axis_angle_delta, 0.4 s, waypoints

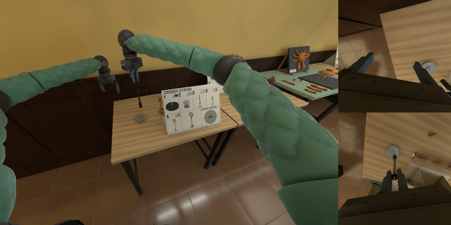R 791 289 324, 0 0 -100, 82 -58 0, 15. L 880 540 183, 0 0 -100, 0 -100 0, 110. Camera 150 17 618, 76 7 -64, 10 -100 0

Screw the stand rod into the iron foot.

right position: -0.5 1.2 -6.2; rotation: 0.07 -0.07 1.00 5.4; gripper: 0.0
left position: 0.0 0.0 0.0
